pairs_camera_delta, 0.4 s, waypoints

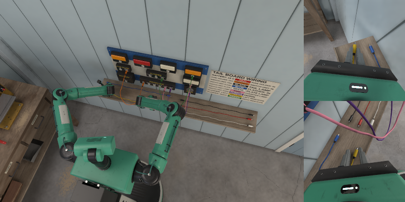R 72 25 1854, 74 11 66, 27 86 -44, 27. L -411 -111 1964, -44 -12 89, 71 -65 26, 11. Base. Camera 1713, -8 -44 -89

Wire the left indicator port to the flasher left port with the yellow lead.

R: position x=+0 y=+0 z=-1 | L: position x=-5 y=-1 z=+1 rotation rx=-0.2 ry=-0.9 rz=-1.5 grip=-11 | base forward=+0 left=+0 turn_left=+0.0
